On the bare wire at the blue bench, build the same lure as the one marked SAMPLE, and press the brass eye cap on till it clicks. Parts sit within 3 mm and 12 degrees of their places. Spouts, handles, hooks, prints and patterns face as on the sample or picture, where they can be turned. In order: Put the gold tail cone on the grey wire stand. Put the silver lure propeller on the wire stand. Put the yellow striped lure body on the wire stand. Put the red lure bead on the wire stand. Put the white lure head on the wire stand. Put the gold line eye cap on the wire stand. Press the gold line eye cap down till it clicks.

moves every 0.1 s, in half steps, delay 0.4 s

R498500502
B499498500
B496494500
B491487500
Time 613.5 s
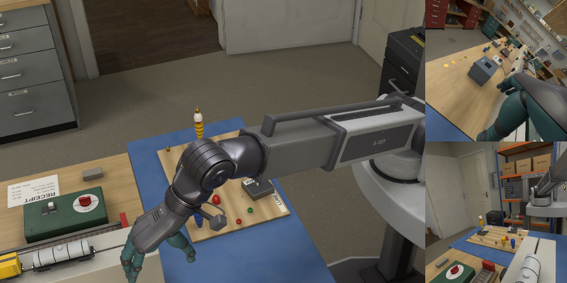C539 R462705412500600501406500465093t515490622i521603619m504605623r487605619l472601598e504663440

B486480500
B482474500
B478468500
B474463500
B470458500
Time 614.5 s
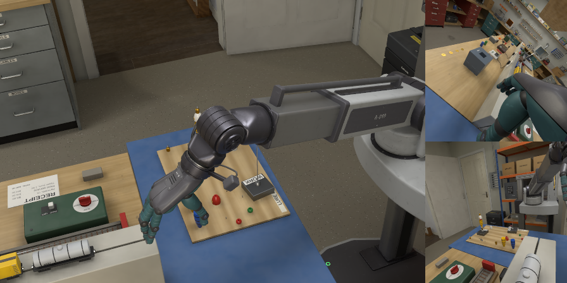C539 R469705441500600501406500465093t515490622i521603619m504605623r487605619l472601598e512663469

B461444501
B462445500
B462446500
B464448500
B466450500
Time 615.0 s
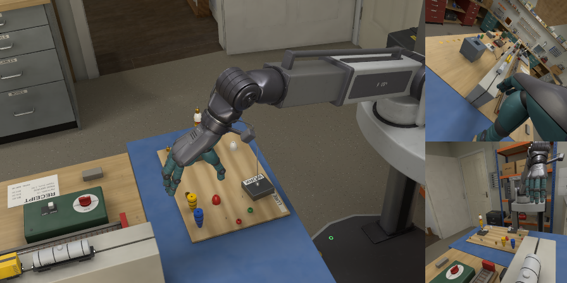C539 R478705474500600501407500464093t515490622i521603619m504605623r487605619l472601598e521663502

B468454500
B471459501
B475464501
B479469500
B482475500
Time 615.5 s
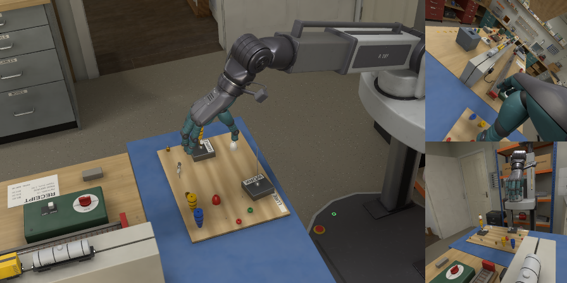C539 R486705506500600501407500464093t515490622i521603619m504605623r487605619l472601598e528663533

B487481500
B491488500
B496494500
hold
hold
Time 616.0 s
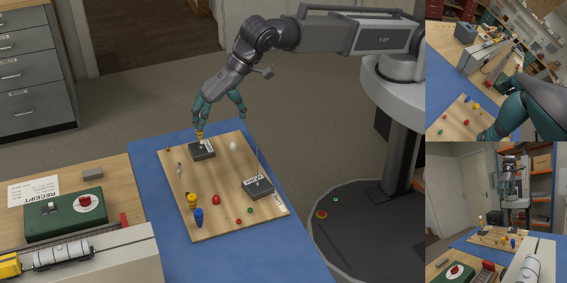C539 R491704524500600501407500464093t515490622i521603619m504605623r487605619l472601598e533663551

hold
hold
hold
Ri499500500m500496501r500499500
Ri497500500m500479500r500485503l500495503
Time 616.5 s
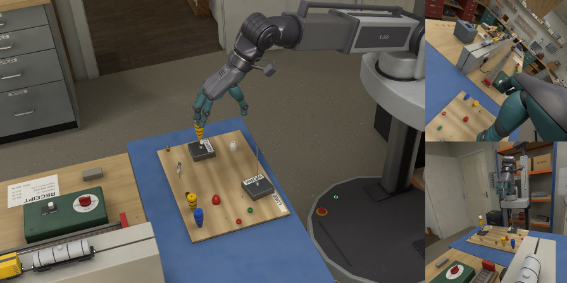C539 R491705525500600501407500464093t515490622i521603619m504605623r487605619l472601598e534663553

Ri496500500m501449487r500456498l502473507
Ri496500500m502442471r503435474l506447497
Ri497500500m502458470r504445459l509442476
Rr503472466l507461470
Rm501494491r502492480l504484477
Rm500496493l502496491
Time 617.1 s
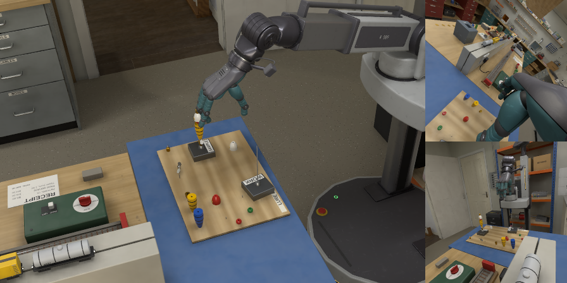C539 R491705525500600501407500464075t515490622i517603619m505557612r487561617l473573606e534663553

Rt500501500i500499500r500499495l502498493
R493510503498500498500t500505500i500496501m500499496l502498495
R487522507496500499500t500508500i500493502
R481538510493502497500t500510500i500491503
R478548512491502498500t500510499i499491502
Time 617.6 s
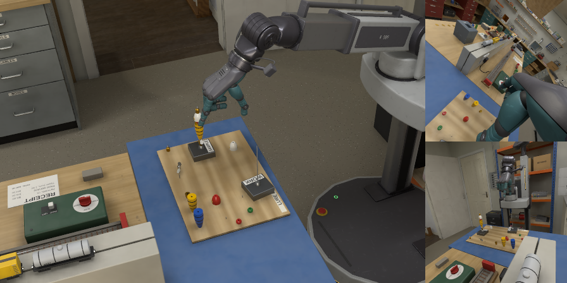C539 R491705525500600501407500464064t515490622i516603619m506536588r492532580l480534574e534663552

R472558513491502498500t500511494i499490495
R470564514489502496500t500511488i500489489
R468572516489502494500t500509487i501489484
R466574516487502496500t501509490i502490488
R465574517487502496500t501509493i501490494
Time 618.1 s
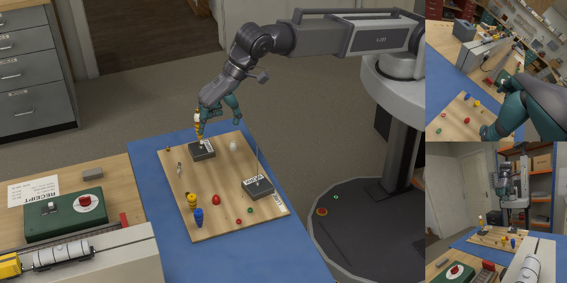C539 R487715527502600495406500465043t515505620i515590621m506537587r491532578l481532571e529672556

R465574517487502496500t501510495i501490498
R465574517487504496500t501510497i500494499
R466576516487504496500t501505499i501495500
R466576516487502496500t501504500i501496500
R466574516487502496500
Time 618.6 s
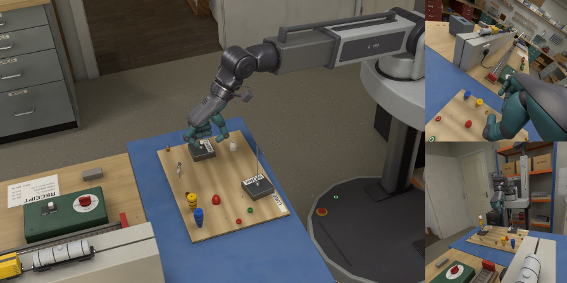C539 R479734530506599484406500467019t517521605i517573606m506537587r491532578l481532571e521689563

R466574516487502496500t500502500
R466574516487504496500t500499499i500498499
R466572516487504496500t500503499i501494498m500499498r500499497l501500498
R468570514489502496500t500501500i499500500m500499500r500499500l501500500
R472560513491502498500i499502501m500500501
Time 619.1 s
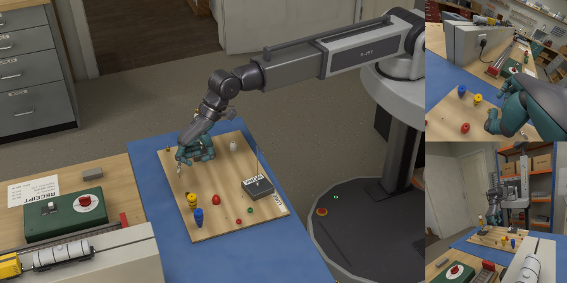C539 R470753533509596473405500469009t518528604i518567605m506537587r491532578l481532571e513707570

R478548510491502498500r500500501
R483536509494502499500
R487528507496502499500
R493516503
R494510503498500500500
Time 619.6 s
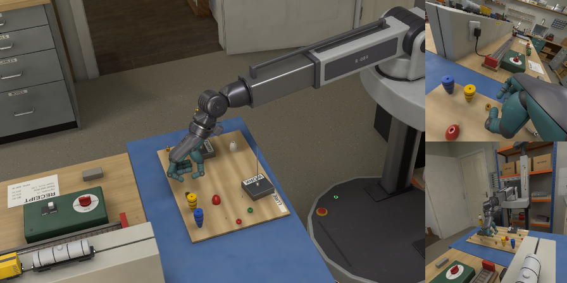C539 R463770536511592463404500471007t517529604i518566605m506536587r491531578l482532570e505723576

R496506503
hold
hold
hold
R504510487500500498500
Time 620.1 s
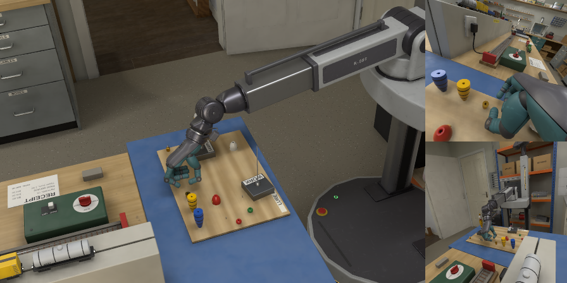C539 R461774537511591461404500472008t517529604i518567605m506536587r491531579l482532570e504728577

R510518476
R509526474
R507526480
R502522489
R501516496
R500508500
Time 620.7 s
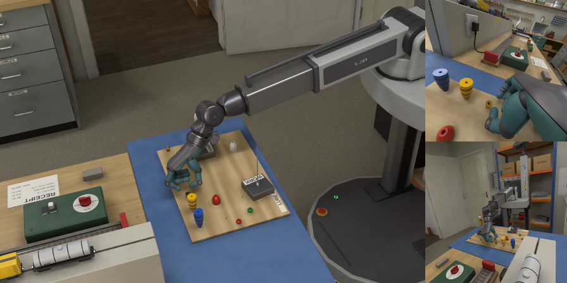C539 R462777534512591461404500472008t517529604i518567605m506536587r491531579l482532570e505730574

hold
hold
Rt500503500i500496499
R502500502t500505500i501495499
hold
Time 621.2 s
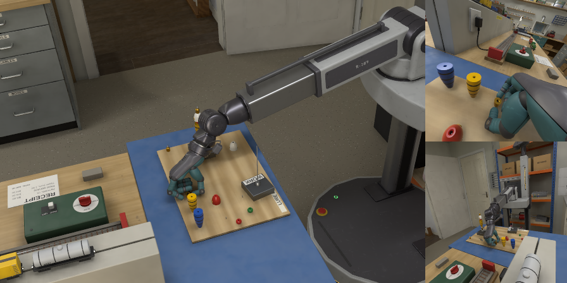C539 R463781532512591461404500472008t517529604i518567605m506536587r491531579l482532570e505733573

R500500500i501495499
Ri500496499
Rt500502500i500501500
Rt500503500
Rt500504500i500501500
Rt500500499i500498499m500500499r500500499
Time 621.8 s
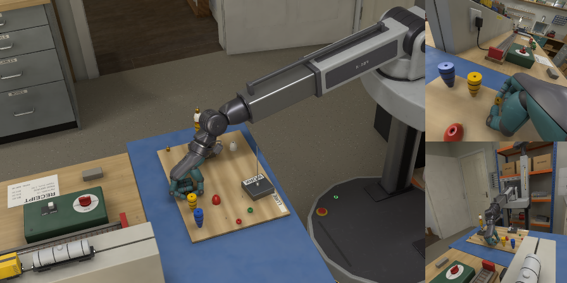C539 R463781531512591461404500472000t517534604i519561604m506536587r491531579l482532570e505733573

Rt500501498i500495498m500498496r500499496l501500497
Ri501495498l502499496
Rt501503499m500498496r500499496
Rm500498496r500499496l502499496
Rm500498496r500499496l501500496
Rm500499496r500499496l501500497
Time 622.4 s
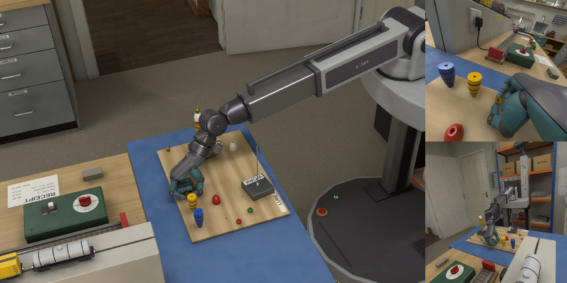C539 R463781531512591461404500472000t517535603i519561604m506535585r491531577l482532569e505733573

Ri500496499m500499496r500499496l501500498
Rr500499496l501500498
R500494502m500500497
R500484502
R502470502t500503498m500500498r500500497
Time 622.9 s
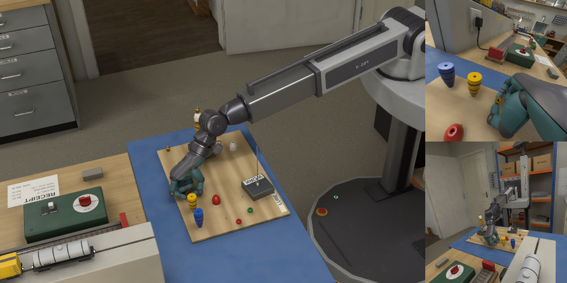C539 R463781531512591461404500472000t518536604i519560604m507533579r492529572l483531563e505733573

R509456502500498500500
R527446505500494500500
R551442511500490500500
R572440515500488500500t500502499i501498498r500501498
R582434515500486500500i501497498m500501501r500501499l500501502
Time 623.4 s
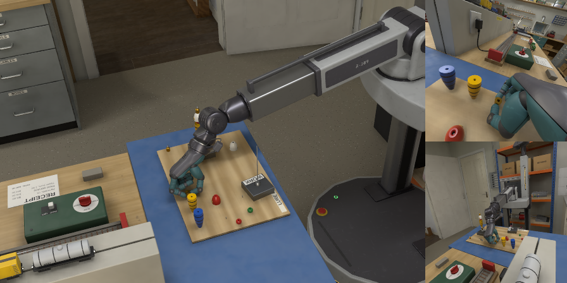C539 R464777532512591461404501472000t518535604i519560605m507533575r492529569l483530560e506729573

R585432517500486498500
R587432516500484498500t500503499r500500498l500500501
R587432516500484498500m500500499
R587430516500484500500l501500500
R580436515500486500500
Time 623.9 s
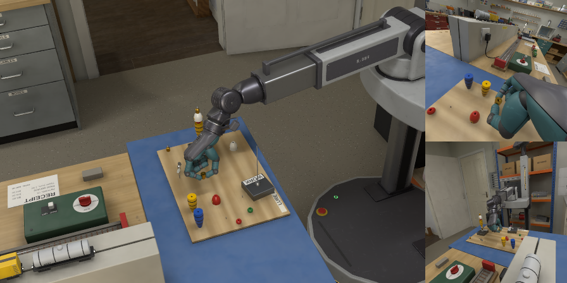C539 R480761534515591462407500463000t518536604i519560604m507533575r492529569l483531561e521715578

R572442515500486498500
R557454512500488498500
R540466507500492498500
R525478505500494498500
R515486503t500502499
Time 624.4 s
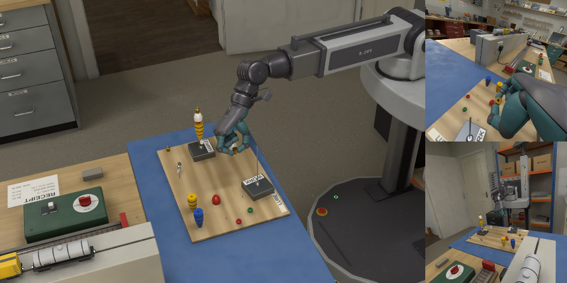C539 R503744538519592465413500451000t518536604i519560604m507533575r492529568l483531560e538701584

R507494503i500498499m500500501r499500499l501500501
Rm500500502r499500500l500500502
R498498502m500500503r499500501l500500503
hold
hold
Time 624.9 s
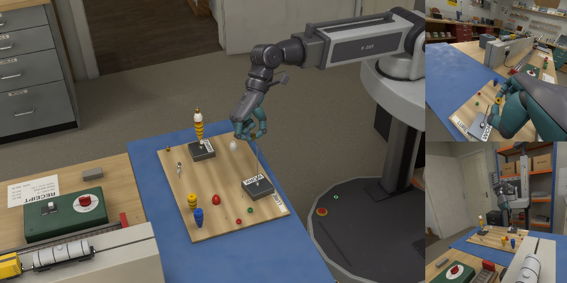C539 R512737540522591466416500446000t518536604i519560604m507533575r492529568l483531560e544697586

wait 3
R496500501
hold
R496500503
hold
hold
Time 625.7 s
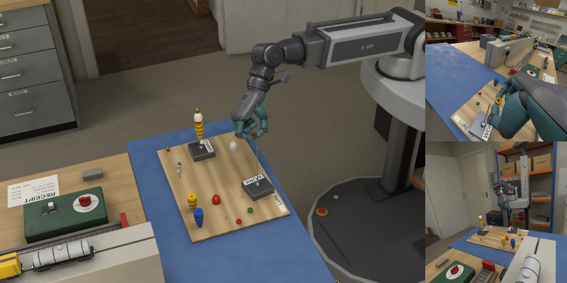C539 R512737540522591466416500446000t518536604i519560604m507533577r492529570l482531562e543696586

R503502493
R506504487
R507506484500500498500
R506508487
R503510493
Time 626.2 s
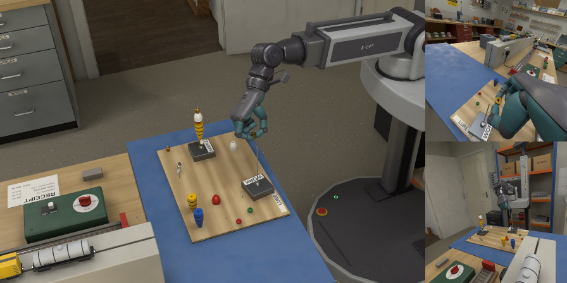C539 R512737540522591466416500446000t518536604i519560604m507533577r492529570l482531562e544697586

R500512498
R498512500
R498512500
R498512502
R498516502
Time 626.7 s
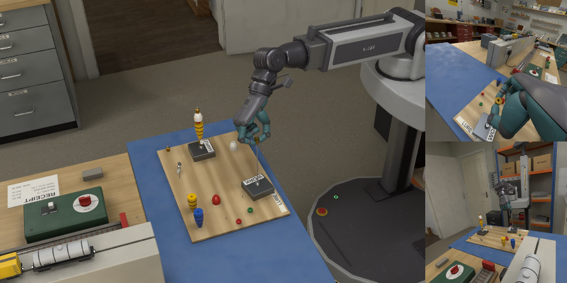C539 R513739537523591466416501446000t518536604i519560604m507533577r492529570l482531562e545698584

R498522502
R498530500
R498544500
R496556501
R496566503
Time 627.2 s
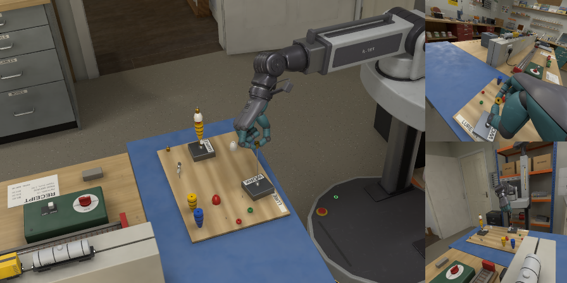C539 R513743537523591466416501446000t518536604i519561604m507533577r492529570l482531562e545702584

R498568502
R498568502
R498566502
R498558500i500497498
R498548500i500496498m500500499
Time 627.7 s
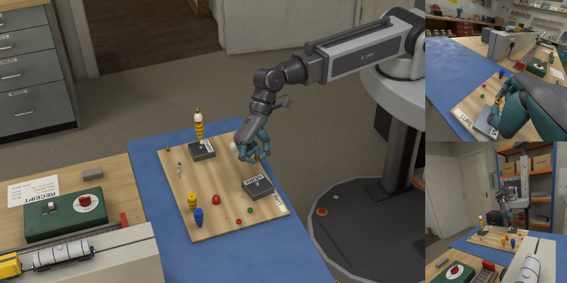C539 R513758537523591466416501446000t518536604i519561604m507533578r492529570l482531562e545713584

R498532502t501503499i501496498r500500498l501500500
R498520502m500500498r500500497l501500499
R498512502
R498508500
hold
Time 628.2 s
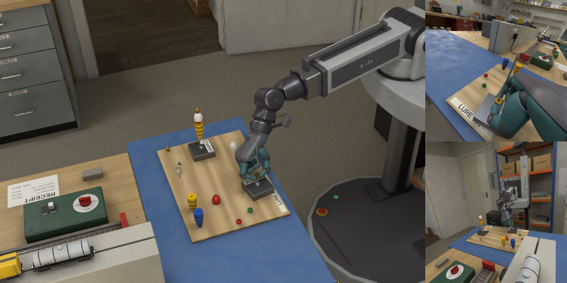C539 R513772537523591466416501446000t518535604i519560604m507533577r492529570l482531562e545725584

Rt499502499i500497499m500500501r500500499l501501501
Rr500501500l501501502
Rm500500502r500500501
Ri500498499
Rt500501500i500499500m500501500r500500499l500499500
Rt500499500i500501500m500500499l500500499
Rl500500499
Rt500499500i500501500
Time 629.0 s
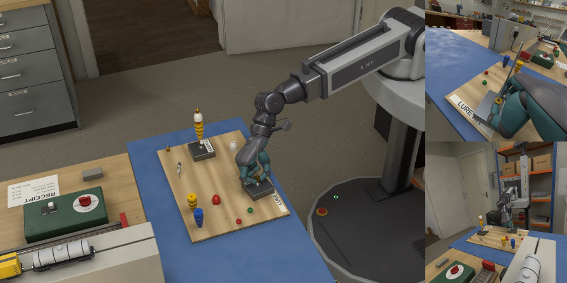C539 R513773537523591466416501446000t518534604i519561604m507533576r492530569l482531561e545726584

Rt500498500i500501500
Rt500496500i499503500
Rt500493500i499506501m500501503r500500502l500500502
Rt500491500i499509501r500500505
Rt499491502i499510500m500501503r499501507l501500506
Rt499492502i499509500m500501503r499501506l500501508
Ri499506500m499502507
Rm499502507r500501502
Rl500501502
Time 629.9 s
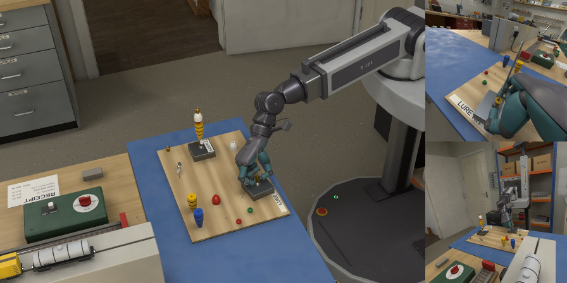C539 R513773537523591466416501446013t517524604i517571605m507534579r492530573l482531564e545726584

Rm500501502
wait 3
R496498503
R490490514
R482480524
R469472528500496500500
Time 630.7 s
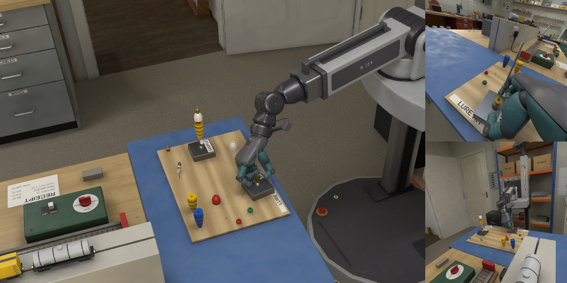C539 R513773537523591466416501446022t517519606i516577605m506536587r491531578l482532570e545726584

R452468527502490500500
R429468524502482502500
R408468517503474504500
R393470516505470505500
R387468515505468505500
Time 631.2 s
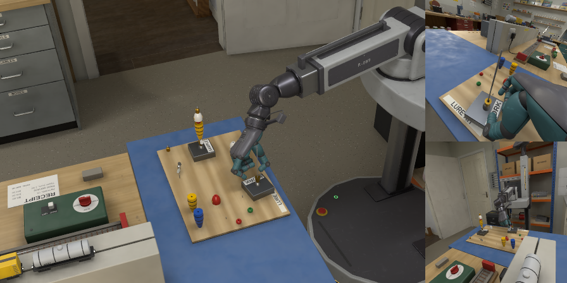C539 R508768542524591467417501444022t517519606i516577605m506536587r491531578l482532570e539722588

R387468515505468505500
R387468517503468506500
R388478523503466506500
R392494531503466506500
R402522543503468506500
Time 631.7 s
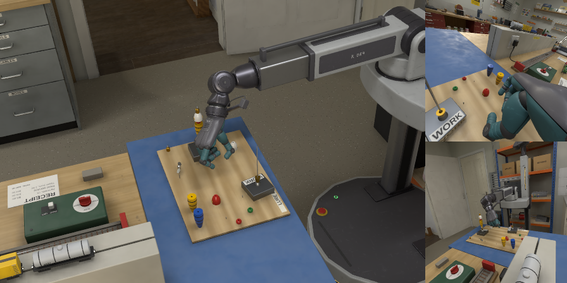C539 R481760546528593477435501424022t517519606i516577605m506536587r491531578l482532570e506714589

R418546552503472506500
R439562554501478506500
R461564550501482504500
R476550537501488504500
R483536528502492502500
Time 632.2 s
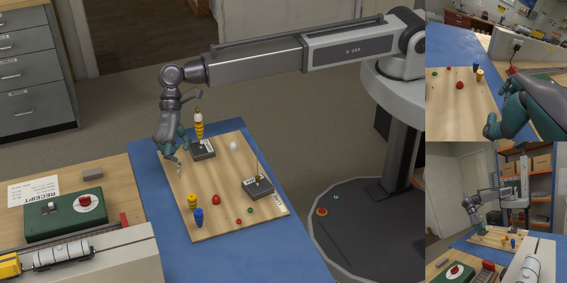C539 R455762556528595488460501408022t517519606i516577605m506536587r491531578l482532570e473715594

R491522516
R494514509500498500500
hold
R498502502
hold
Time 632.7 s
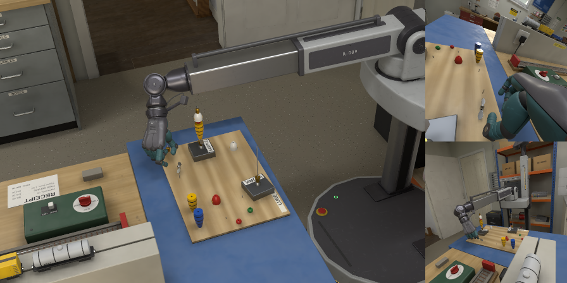C539 R449773565527596492470500405022t517519606i516577605m506536587r491531578l482532570e464725601

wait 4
R500498500
hold
hold
hold
R511508502499498496500
R521518504497498493500
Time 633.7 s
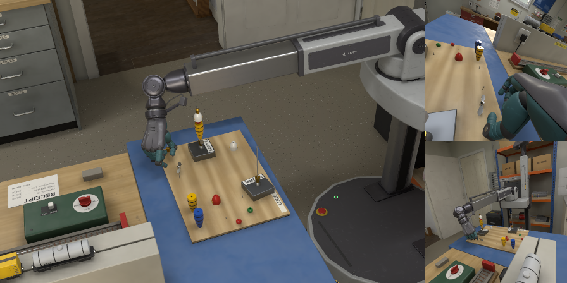C539 R448774565527596492470500405022t517519606i516577605m506536587r491531578l482532570e464725601

R525526505496500491500
R521528504496500491500
R514524501499500492500
R508518500499500494500
R506508499499500494500
R506502499499500494500
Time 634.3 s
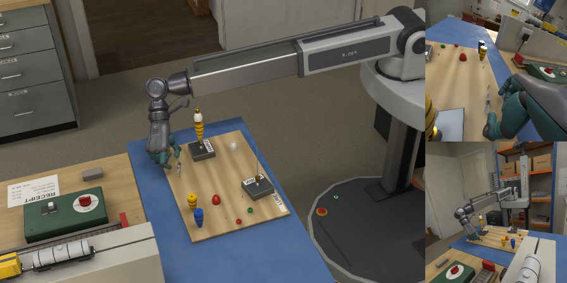C539 R453778566532594490470500404022t517519606i516577605m506536587r491531578l482532570e466730603

R507502497499500494500
R507502497
R506502499498500498500t500499500
hold
R500502500
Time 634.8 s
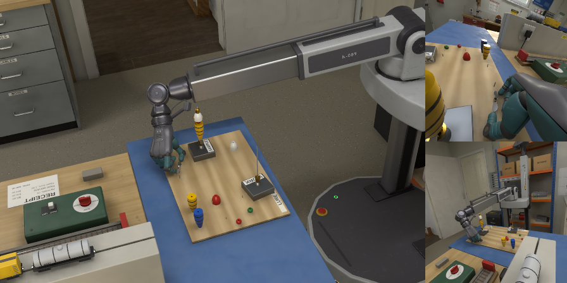C539 R455781566537592489470500404022t516520606i516577605m506536587r491531578l482532570e466733603

hold
Rt501501500i500498500
Rt501505499i501495500
R502502498t501508499i501492500
Rt501511499i501490500
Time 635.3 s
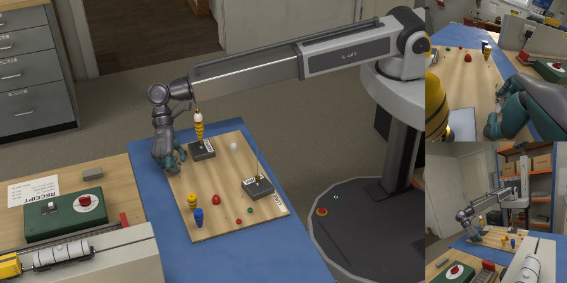C539 R456781565538592488471500404022t516520605i516577605m506536587r491531578l482532570e466733603

R502502498t501509499i501490499
R502502498i500495499
R502502498t500501500i500499500
Rt500496499i501497499m500499498r500499498l501500499
R502502498i501496499m500498496r500499496l501500497
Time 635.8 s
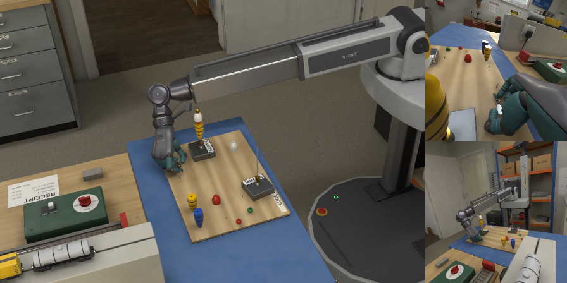C539 R456781565538592488471500404006t517530604i518567605m506536587r491531578l482532570e466734603

Rt500498499m500498496l501499496
R502500498i500497499m500498496r500499496l501499497
R502500498m500499496r500499496l501500497
R502500498t500501500i500499500r500499496l501500498
Rt500502500m500500498
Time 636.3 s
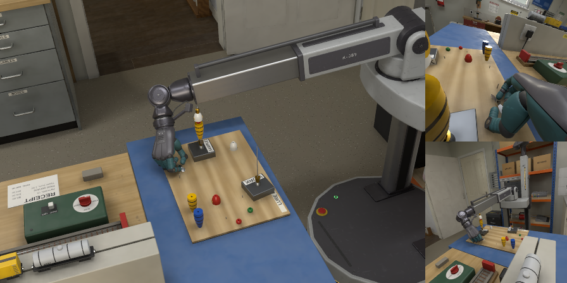C539 R457781564538592488471500404004t518529603i519562604m506535583r491531576l482532567e467734602

Rt500502500i500499500m500500498r500500497l501500499
Rt500503500m500500497r500500497l501500499
Rt500501501i499504502m500501503r500501503l500500503
R496500501t500500501r500501503
R494500501t500499501
